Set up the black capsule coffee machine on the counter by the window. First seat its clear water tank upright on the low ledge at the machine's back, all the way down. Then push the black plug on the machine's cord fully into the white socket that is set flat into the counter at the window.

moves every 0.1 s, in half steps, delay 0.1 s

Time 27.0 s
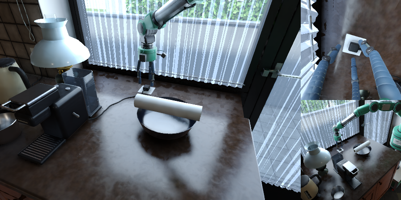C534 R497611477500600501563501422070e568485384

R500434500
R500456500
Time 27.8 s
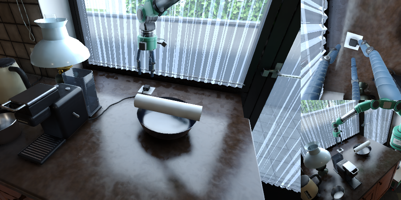C534 R497601477500600501563500422070e569479383

hold
hold
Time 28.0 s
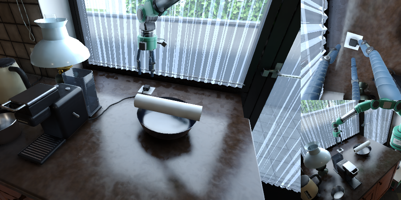C534 R497601477500600500563500422070e569479383

hold
hold
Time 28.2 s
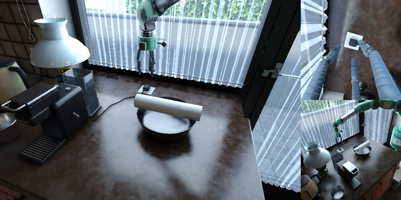C534 R497601477500600500563500422070e569479383

hold
hold
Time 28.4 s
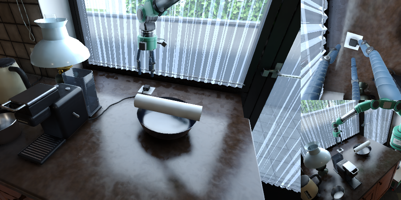C534 R497601477500600500563500422070e569479383

done
